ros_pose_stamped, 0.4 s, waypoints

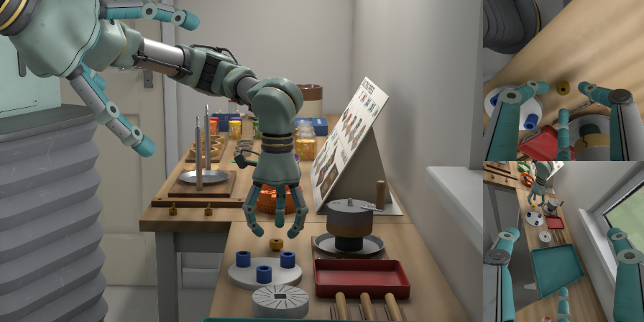R 455 -126 1199, 27 81 -51, 96 -27 8, 142, tips 0 -82 147, 71 41 147, -71 41 147. L 379 395 868, 0 0 -100, -28 96 0, 53, tips 0 35 146, 30 -17 147, -30 -17 147. Base. Camera 881 -715 1277, -45 87 -22, 89 46 -1
right_pose: {position: {x: 0.4548, y: -0.1260, z: 1.1992}, orientation: {x: -0.681, y: -0.541, z: -0.412, w: 0.270}}
right_gripper: {position: 0.1421}
right_thumb: {thumb_x: 0.0000, thumb_y: -0.0818, thumb_z: 0.1467}
right_index: {index_x: 0.0707, index_y: 0.0408, index_z: 0.1467}
right_middle: {middle_x: -0.0707, middle_y: 0.0408, middle_z: 0.1467}
left_pose: {position: {x: 0.3793, y: 0.3951, z: 0.8679}, orientation: {x: 0.141, y: -0.990, z: -0.001, w: 0.001}}
left_gripper: {position: 0.0530}
left_thumb: {thumb_x: 0.0000, thumb_y: 0.0348, thumb_z: 0.1464}
left_index: {index_x: 0.0297, index_y: -0.0174, index_z: 0.1468}
left_middle: {middle_x: -0.0297, middle_y: -0.0171, middle_z: 0.1468}
base: {forward: 0.0000, left: 0.0000, turn_left: 0.000}

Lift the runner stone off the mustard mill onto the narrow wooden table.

right_pose: {position: {x: 0.4550, y: -0.1262, z: 1.1992}, orientation: {x: -0.681, y: -0.541, z: -0.412, w: 0.270}}
left_pose: {position: {x: 0.4179, y: 0.4053, z: 0.9291}, orientation: {x: -0.007, y: -1.000, z: -0.001, w: 0.000}}
left_gripper: {position: 0.0980}
left_thumb: {thumb_x: 0.0000, thumb_y: 0.0567, thumb_z: 0.1465}
left_index: {index_x: 0.0489, index_y: -0.0286, index_z: 0.1468}
left_middle: {middle_x: -0.0490, middle_y: -0.0283, middle_z: 0.1468}
base: {forward: -0.0001, left: -0.0002, turn_left: 0.000}
